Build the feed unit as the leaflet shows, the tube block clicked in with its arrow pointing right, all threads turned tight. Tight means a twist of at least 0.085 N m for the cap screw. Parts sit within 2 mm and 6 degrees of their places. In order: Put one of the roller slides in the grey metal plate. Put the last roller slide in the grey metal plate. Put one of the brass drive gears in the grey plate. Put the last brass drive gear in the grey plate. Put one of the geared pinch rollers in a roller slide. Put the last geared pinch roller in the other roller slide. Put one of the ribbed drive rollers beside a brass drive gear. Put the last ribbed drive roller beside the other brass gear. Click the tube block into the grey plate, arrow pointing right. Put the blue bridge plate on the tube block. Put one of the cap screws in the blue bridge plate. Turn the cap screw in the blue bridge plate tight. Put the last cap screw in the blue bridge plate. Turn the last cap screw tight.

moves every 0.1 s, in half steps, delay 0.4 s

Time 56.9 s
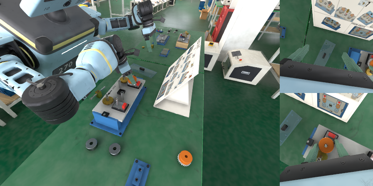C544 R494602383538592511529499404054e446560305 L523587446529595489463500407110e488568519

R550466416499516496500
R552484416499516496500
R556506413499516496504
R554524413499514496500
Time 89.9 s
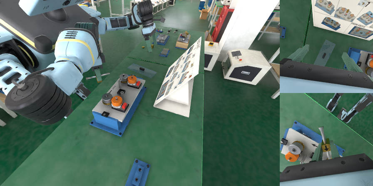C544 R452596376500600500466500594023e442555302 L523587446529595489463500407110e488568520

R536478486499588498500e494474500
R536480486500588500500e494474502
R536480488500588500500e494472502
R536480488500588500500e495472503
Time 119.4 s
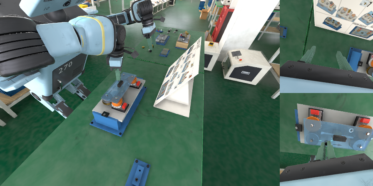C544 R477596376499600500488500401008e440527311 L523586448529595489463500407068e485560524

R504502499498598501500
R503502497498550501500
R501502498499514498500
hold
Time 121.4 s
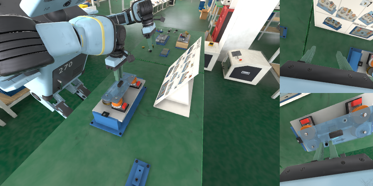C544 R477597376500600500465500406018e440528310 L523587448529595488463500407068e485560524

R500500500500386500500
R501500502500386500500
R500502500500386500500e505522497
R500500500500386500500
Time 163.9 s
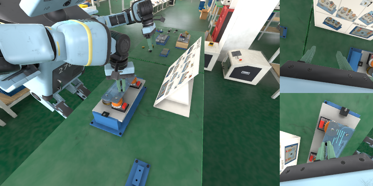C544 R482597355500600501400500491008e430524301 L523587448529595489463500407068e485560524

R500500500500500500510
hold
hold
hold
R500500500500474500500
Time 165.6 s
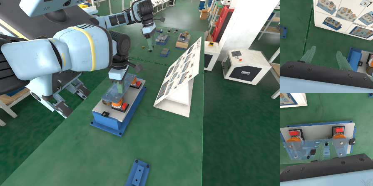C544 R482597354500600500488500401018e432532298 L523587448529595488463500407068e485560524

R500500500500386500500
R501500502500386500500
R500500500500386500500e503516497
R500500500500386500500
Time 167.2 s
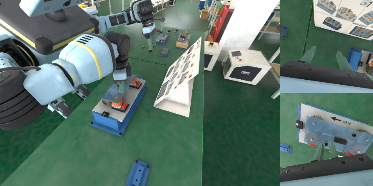C544 R482597354500600500477500597018e435548294 L523587448529595488463500407068e485560524

hold
R500500500500526500500
R500500500500572500500e499486502
R500500500500604500500
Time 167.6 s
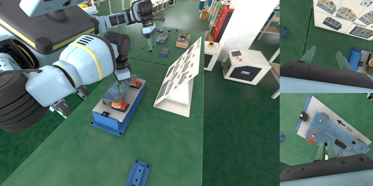C544 R482597354499600500459500591008e435549294 L523587448529595489463500407068e485560524

R500500500500612500500
R501500502500614500500e496482501
R501500502500614500500
R501500502500614500500
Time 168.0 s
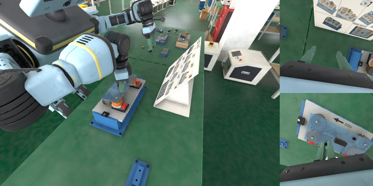C544 R482597354500600500484500599008e435548294 L523587448529595489463500407068e485560524

R501500502500614500500e497482503
R501500502500614500500
R501500502500614500500
R501500502500614500500e494480502
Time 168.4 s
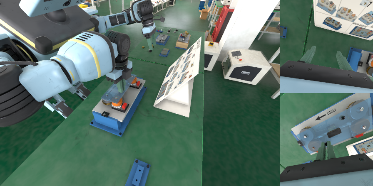C544 R482597354500600500565500576008e435544295 L523587448529595489463500407068e485560524

R501500502500616500500
R501500502500616500500
R501500502500614500500
R501500502500612500500e495478505
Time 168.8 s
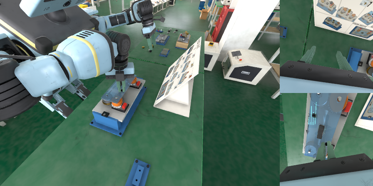C544 R482597354499600500600501500008e434541295 L523587448529595489463500407068e485560524

R501500502500614500500
R500500500500616500500
R500500500500614500500e494472510
R500500500500614500500
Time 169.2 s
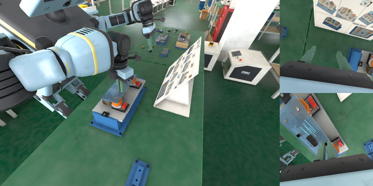C544 R482597354499600500564501423008e433537296 L523587448529595489463500407068e485560524

R500500500498614501500
R500500500498614501500
R500500500500614500500
R500500500500616500500e494470516
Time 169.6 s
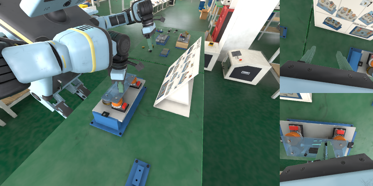C544 R482597354500600501482501402008e432532298 L523587448529595489463500407068e485560524

R500500500498614501500
R500500500498588501500
R500500500500542500500
hold
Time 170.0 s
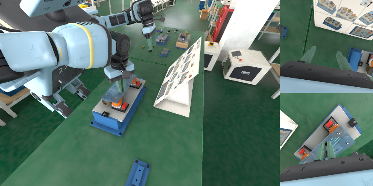C544 R482597354500600501413500450008e431527300 L523587448529595489463500407068e485560524

hold
R500500500500500500510
hold
hold
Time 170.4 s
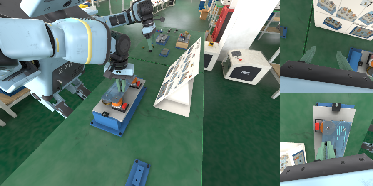C544 R482597355500600500401500510008e430522302 L523587448529595488463500407068e485560524

hold
R500500500500492500500
R500500500500452500500
R500500500500408500500
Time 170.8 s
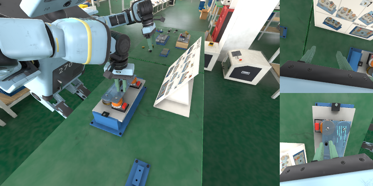C544 R482597355500600500401500511018e430522302 L523587448529595489463500407068e485560524

R500500500500388500500e507526488
R500502500500386500500
R500502500500386500500
R500502500501386502500e506524490
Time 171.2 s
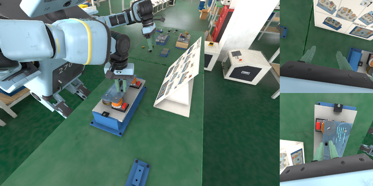C544 R482597355500600500400500495018e430523302 L523587448529595488463500407068e485560524

R500500500500386500500
R500500500502386499500
R500502500502386499500e504522493
R500500500500386500500
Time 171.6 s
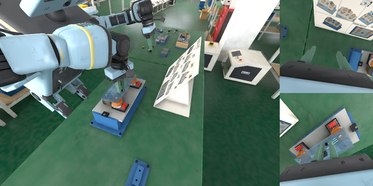C544 R482597354500600500439500421018e432530299 L523587448529595489463500407068e485560524

R500500500500386500500
R500500500500386500500e503518495
R500500500499386498500
R500500500500384500500
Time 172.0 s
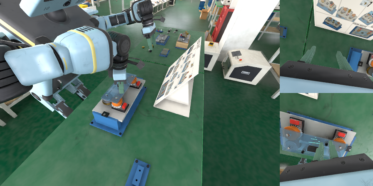C544 R482597354500600501521501402018e432534297 L523587448529595489463500407068e485560524

R500500500500386500500e503518495
R502500499500386500500
R501500502500384500500
R501500502500386500500e501514496
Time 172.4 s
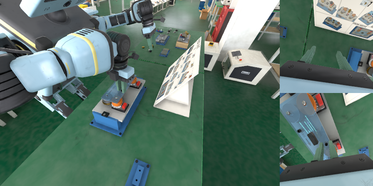C544 R482597354500600500589500453018e433539296 L523587448529595489463500407068e485560524

R500500500500386500500
R500500500500384500500
R500500500500386500500e501512498
R500500500500386500500
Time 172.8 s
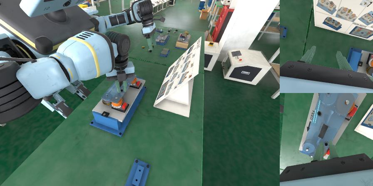C544 R482597354500600500593500538018e434543295 L523587448529595489463500407068e485560524

R500500500500386500500
R500500500500394500500e502510499
R500500500500432500500
R500500500500476500482
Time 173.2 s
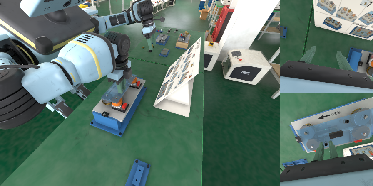C544 R482597354500600501531499595018e435546294 L523587448529595489463500407068e485560524

hold
hold
hold
R500502500500508500500
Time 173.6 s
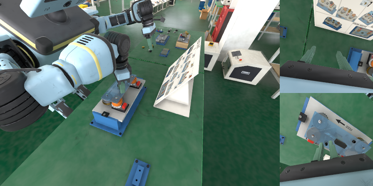C544 R482597354500600501460499592018e435548294 L523587448529595489463500407068e485560524

R500502500500548500500
R500500500500592500500
R500500500500610500500e499486502
R498500501500612500500
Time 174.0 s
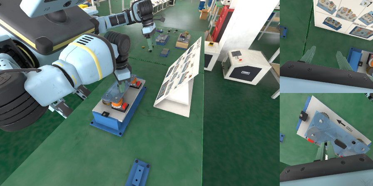C544 R482597354500600501459499591008e435548294 L523587448529595489463500407068e485560524

R498500501500614500500e496484501
R499500502501612502500
R499500502501612502500e499484504
R501500502501614502500
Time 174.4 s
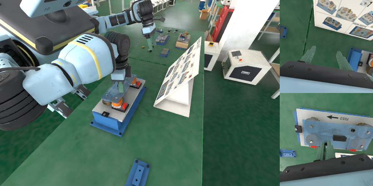C544 R482597354500600501515499599008e435547294 L523587448529595489463500407068e485560524

R501500502500614500500e497478505
R501500502500614500500
R501500502500614500500
R501500502500614500500
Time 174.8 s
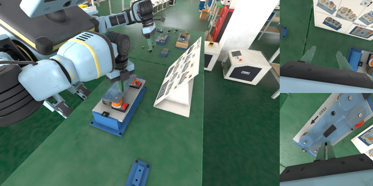C544 R482597354500600500585500553008e434543295 L523587448529595489463500407068e485560524

R501500502500614500500e495476505
R501500502500612500500
R501500502500614500500
R502500501500616500500
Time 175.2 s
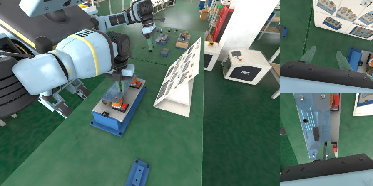C544 R482597354499600500595501470008e434540296 L523587448529595489463500407068e485560524

R502500501500614500500e496476509
R502500501500606500500
R502500499500564500500
R502500499500522500500
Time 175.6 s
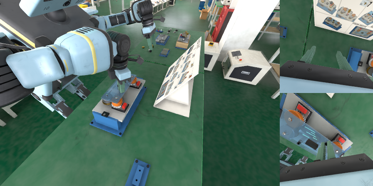C544 R482597354499600500538501408008e433535296 L523587448529595489463500407068e485560524

hold
hold
R502500499498536499500
R502500499498572501500
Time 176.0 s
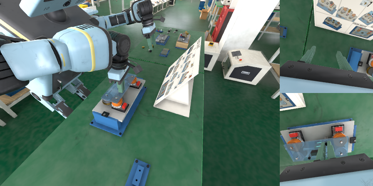C544 R482597354500600501469501405008e432531298 L523587448529595489463500407068e485560524

R502500499500586500500e497478511
R502500499500586500500
R500500500498588501500
R500500500498588501500
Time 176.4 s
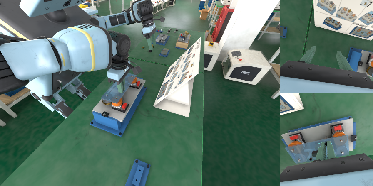C544 R482597354500600501457500410008e432531298 L523587448529595489463500407068e485560524

R499500498500588500500
R499502498500582500500
R500502500498552501500
R500502500498518501500e500490508
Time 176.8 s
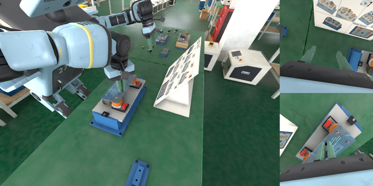C544 R482597355500600501411500454008e431526300 L523587448529595489463500407068e485560524

hold
hold
R500502500500500500510
R500502500500500500508
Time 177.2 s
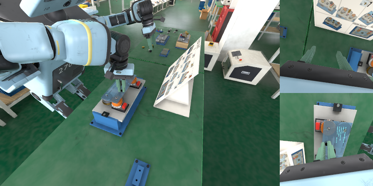C544 R482597354500600500400500507009e430523302 L523587448529595489463500407068e485560524

hold
hold
R500498500500494500500
R500498500500470500500
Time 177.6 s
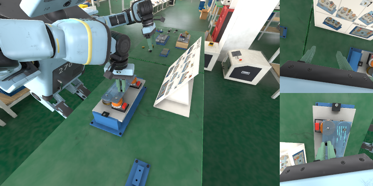C544 R482597355500600500400500509011e430522302 L523587448529595489463500407068e485560524

R500500500502444499500
R500502500500434500500
R500502500500438500500
R500500500500462500500
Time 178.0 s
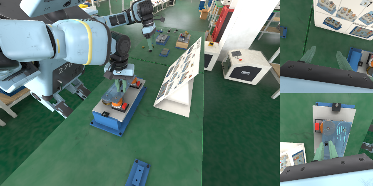C544 R482597355500600500400500508017e430522302 L523587448529595489463500407068e485560524

R499502498500486500483
hold
hold
hold
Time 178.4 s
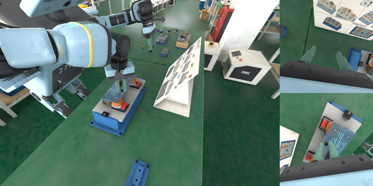C544 R482597355500600500407500464017e431526300 L523587448529595489463500407068e485560524

R498500501500504500500
R498500501500516500500
R498500501500526500500e497488505
R500500500501522502500
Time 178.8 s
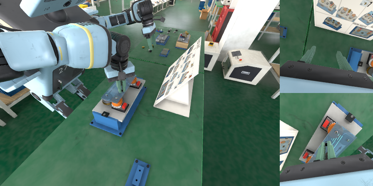C544 R482598354500600500409500458008e431527300 L523587448529595488463500407068e485560524

hold
hold
R500500500500500500510
hold
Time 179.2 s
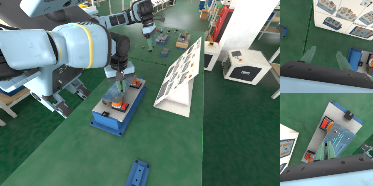C544 R482598355501600501406501467008e431526300 L523587448529595489463500407068e485560524

hold
hold
R500496500
R500480500
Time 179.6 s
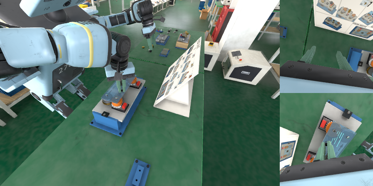C544 R482598355500600501404500471008e431526300 L523587448529595489463500407068e485560524

R498466492498498499512
R487472460496482493500
R478482425495464489512
R474488408493458487500e432524429
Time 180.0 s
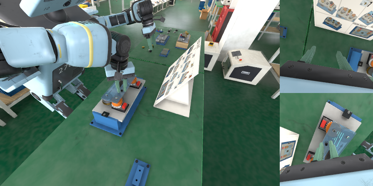C544 R482597355500600501404500471018e431525300 L523587448529595489463500407068e485560524

R474490408493458487511e431544427
R476490407491456488500e424542433
R476490407489458488507
R474488408487458489500
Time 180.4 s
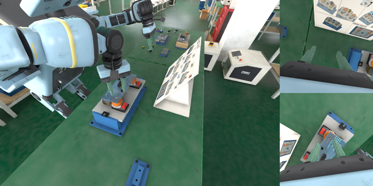C544 R479591343506600498411504454042e423524294 L523587448529595488463500407068e485560524

R474488410485458490506e420542457
R474488410485458490500e419550461
R476490409485460490503e418542470
R481492428488468493500e436522484
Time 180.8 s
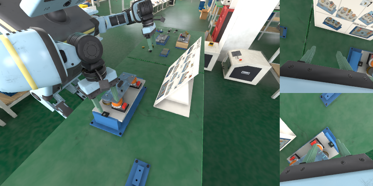C544 R473589323516598494431507428061e406533280 L523587448529595488463500407068e485560524

R485494452491478496500e456514491
R494496477493488498500e478508495
Re496502499
hold
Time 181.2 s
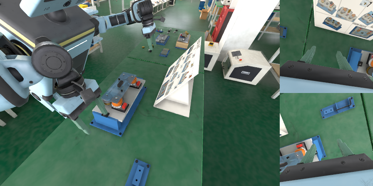C544 R467587303527596490457503410070e388542271 L523587448529595488463500407068e485560524

hold
hold
hold
hold
